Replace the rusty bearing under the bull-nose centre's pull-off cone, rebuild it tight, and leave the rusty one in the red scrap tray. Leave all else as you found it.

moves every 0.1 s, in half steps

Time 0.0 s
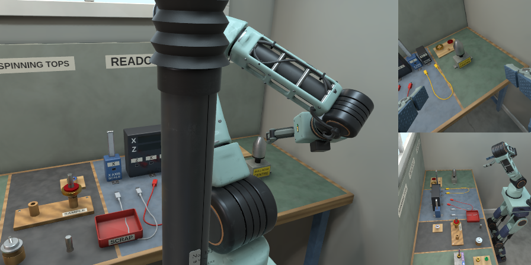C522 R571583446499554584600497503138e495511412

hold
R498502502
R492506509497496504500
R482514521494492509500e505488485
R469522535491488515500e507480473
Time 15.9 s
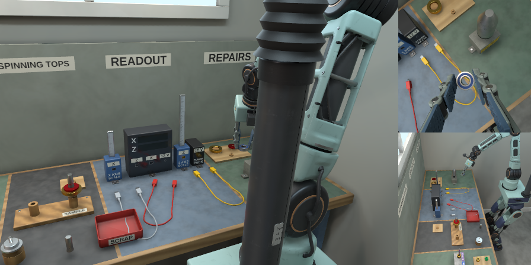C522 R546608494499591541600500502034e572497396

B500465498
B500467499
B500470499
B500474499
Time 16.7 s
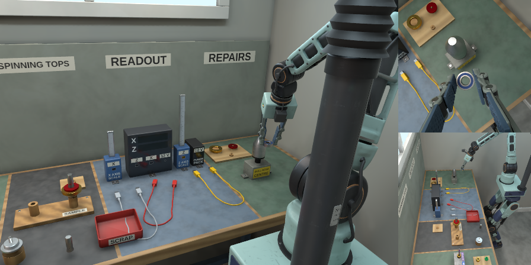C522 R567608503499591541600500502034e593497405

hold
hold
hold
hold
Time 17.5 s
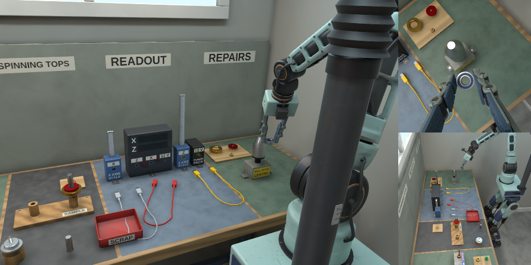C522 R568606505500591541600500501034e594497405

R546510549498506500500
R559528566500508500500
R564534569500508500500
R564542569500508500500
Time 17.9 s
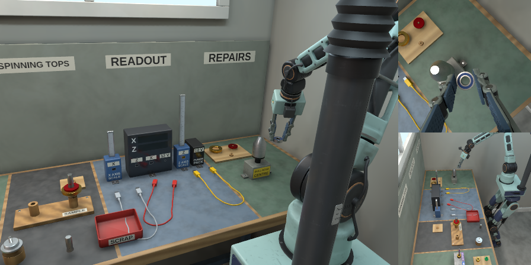C522 R580610517501592539600500496034e603504416

R561550565500508500500
R552564557502510498500
R544576549502510498500
R532588535500508498500
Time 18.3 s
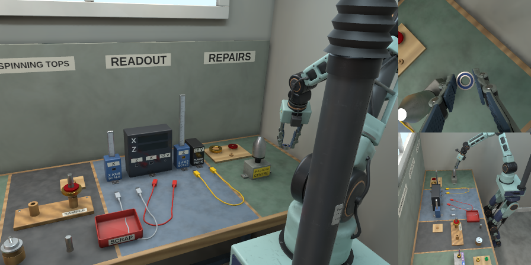C522 R591624530504592538599500490034e610515430

R522594523500508500500
R510588512502508500500
R503578505500506500500
R500560500500504500500
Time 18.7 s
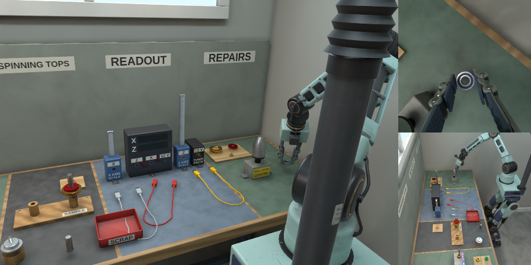C522 R594643534506593537599500485034e610524441

R500540500
R500524498
R498514498
R500508498
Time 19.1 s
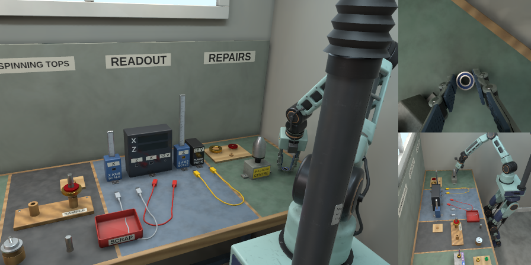C522 R594650533506592538599500484034e608526444

hold
hold
R500500500500500500516
hold
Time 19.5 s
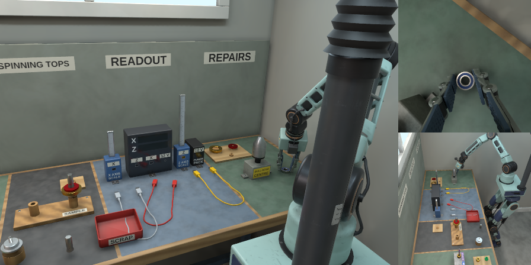C522 R594650533506592538599500484036e608526444

hold
hold
hold
hold
R498484500
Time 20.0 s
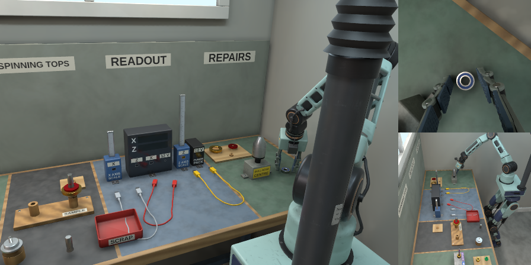C522 R594650533506592538599500484050e608526444

R498464500
R500438500498496500500
R502420500498494500500
R500408500500492500500
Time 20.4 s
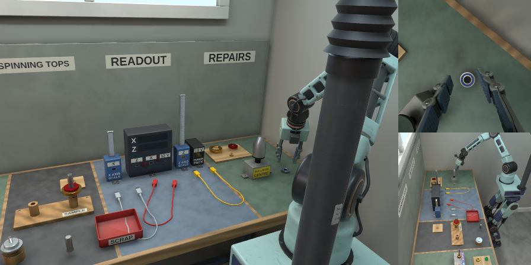C522 R594638533505593537599500486050e610521438

R498402500500492500500
R492398499498492500500
R480400496498492502512
R461410491498490502500
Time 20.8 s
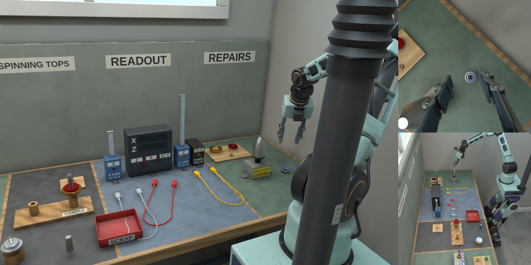C522 R592616533503593537600500492050e610515429

R446420486498490500529
R424440481500490500500e475474481
R410462479500492500510e472480488
R415480478498492500500e470484496
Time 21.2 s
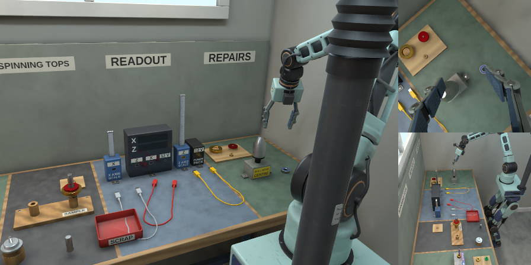C522 R577603529501593537600500499080e605509425

R424490481498492502500
R446502486500494502500
R467508492
R484506497
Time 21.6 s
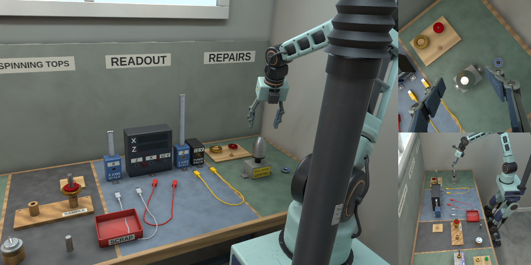C522 R565602526499593537600500503080e600507425

R496504499
hold
hold
R500520500500500500496
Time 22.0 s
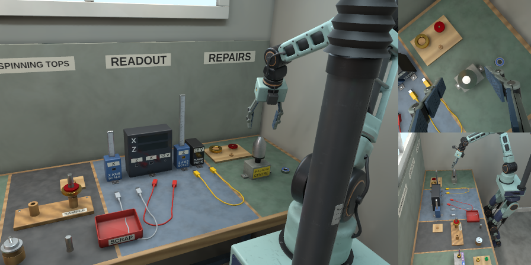C522 R564602525499593537600500503080e600507425

R500542502500500500495
R499562504
R500568502
R500568500
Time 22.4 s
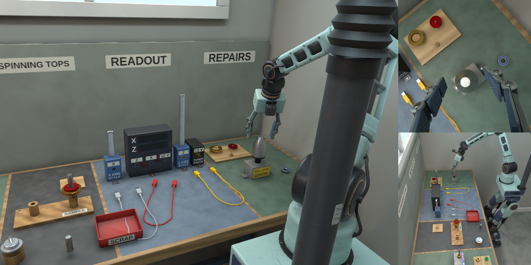C522 R564614526499593536600500503075e601510430

R500564500
R500556500
R500542500500500500463
R500524498
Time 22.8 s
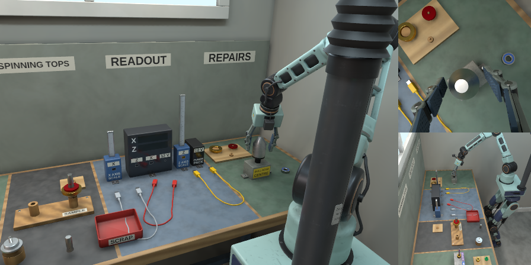C522 R564626526498593536600500503072e600513435

hold
R500500500
hold
hold
